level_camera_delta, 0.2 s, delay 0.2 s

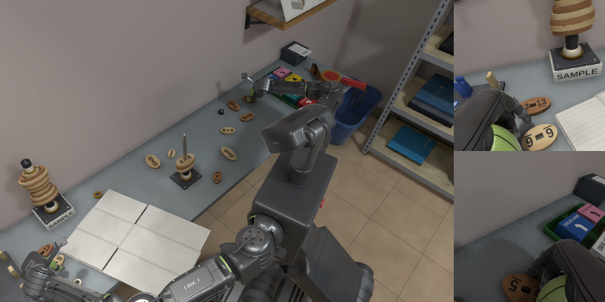R 178 1109 1360, -35 93 12, 33 0 95, 22, tips 16 21 124, 15 72 125, 6 43 70, -10 40 62, -21 39 56. L -485 1076 462, 14 93 35, 91 1 -42, 33, tips 15 -13 124, 15 -80 126, 7 -43 74, -10 -40 66, -21 -39 59. Base. Camera 1123, 4 74 67, 100 -6 0

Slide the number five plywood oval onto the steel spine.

R499485501500497500485t500513498i501490498m500500496r500500496l500500497 L500500500500500500499t500501500i500500500m500500500r500500500l500500500 B500500500
